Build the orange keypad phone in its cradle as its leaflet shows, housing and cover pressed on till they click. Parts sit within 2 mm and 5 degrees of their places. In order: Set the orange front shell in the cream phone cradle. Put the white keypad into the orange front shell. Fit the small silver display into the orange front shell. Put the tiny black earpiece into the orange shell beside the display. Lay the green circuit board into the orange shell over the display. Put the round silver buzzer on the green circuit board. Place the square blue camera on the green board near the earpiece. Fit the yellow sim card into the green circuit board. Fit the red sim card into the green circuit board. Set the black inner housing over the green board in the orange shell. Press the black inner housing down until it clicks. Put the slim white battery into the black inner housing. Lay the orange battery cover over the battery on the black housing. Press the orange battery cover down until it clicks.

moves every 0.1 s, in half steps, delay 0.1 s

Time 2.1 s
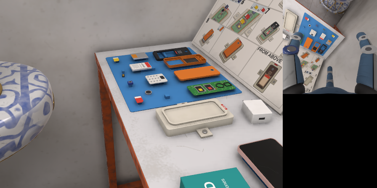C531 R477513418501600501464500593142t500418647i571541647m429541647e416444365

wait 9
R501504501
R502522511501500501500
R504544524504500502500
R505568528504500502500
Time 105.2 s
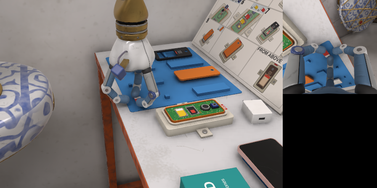C531 R494584378500600500428500569020t500480632i514508632m485510632e450453367

R499486499
R497480500
R500478500
R501480501
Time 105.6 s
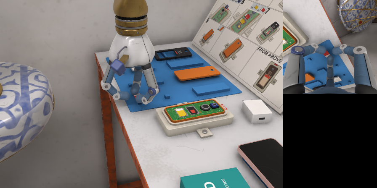C531 R494581378500600500428500569019t500480632i514508631m486510633e447452367

R500486500
R500492500
hold
hold
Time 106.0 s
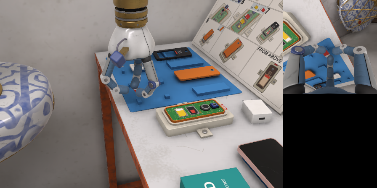C531 R494578378500600500428500569019t500480632i514508631m486510633e445451366

R514486492498500507500
R532474484497500511500
R552476473498502513500
R568484461497502514500
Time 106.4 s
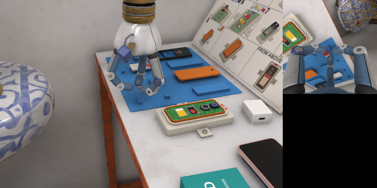C531 R497575376496600499428498569019t500480632i514508631m486510633e446452366

R575492457495502513500
R572498460495502513500
R562504464495502513500
R550508472497502511500
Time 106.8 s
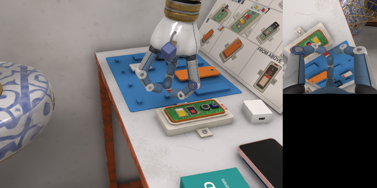C531 R512572368485599496429492570019t500480632i513508631m486510633e459459363

R535510481497502511500
R522512488495500510500
R510510493497500506500
R501504499
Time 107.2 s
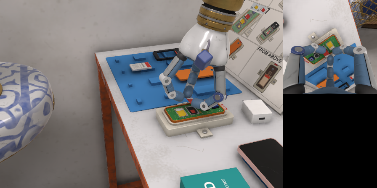C531 R520574363476597494431488571019t500480632i513508631m486510633e469467362

hold
hold
R500500500
hold
R500502500
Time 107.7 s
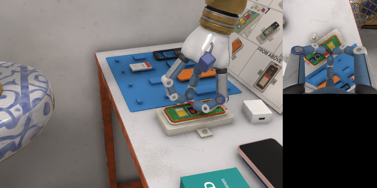C531 R521575363476597493431488571019t500480632i513508631m486510633e469467362

R500508500
R500516500
R499516501500498500500
R499512501
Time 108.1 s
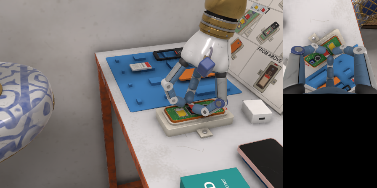C531 R521578363476597493431488571019t500480632i513508631m486510633e470468362

R500508500
hold
R503502500
hold
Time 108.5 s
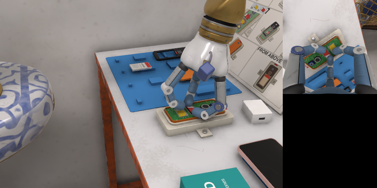C531 R521579363476597493430488571019t500480632i513508631m486510633e471469362

hold
hold
Rt500502500i499499500
Rt500501500i501501500m499499499
Rt500497500i505503501m496501500
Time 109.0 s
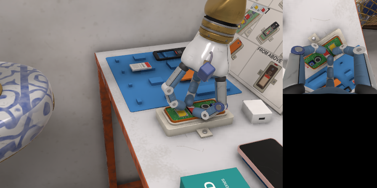C531 R521579363476597493430488571019t500480632i513508631m486510632e471469362

Rt500495500i508504501m493502500
Ri507504501m493502501
Rt500496500
hold
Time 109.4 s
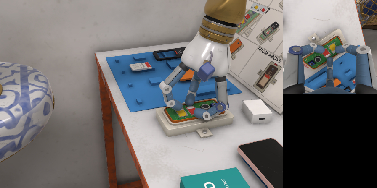C531 R521579363476597493430488571030t500476632i520512633m480511632e471469362

R500500500t500498501m498501501
hold
Rm498502501
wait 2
R500498500m498501501
R500496500t500499502
R501488501503500492500t500500501m498501500
